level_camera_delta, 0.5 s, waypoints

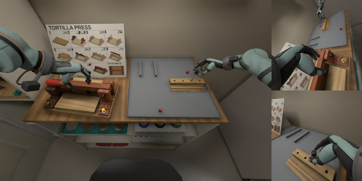R 334 402 442, -68 72 -15, -17 5 98, 16, tips 13 19 105, 13 60 105, 5 37 62. L -203 303 263, 0 100 0, -72 0 -70, 38, tips 13 -14 104, 20 -64 105, 5 -65 105. Base. Camera 506, 0 79 61, 100 0 0

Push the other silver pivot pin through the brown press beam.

R503500500500500500489t500506500i500493500m500500500 L500500500500500500501t500501500m500500500 B500500500
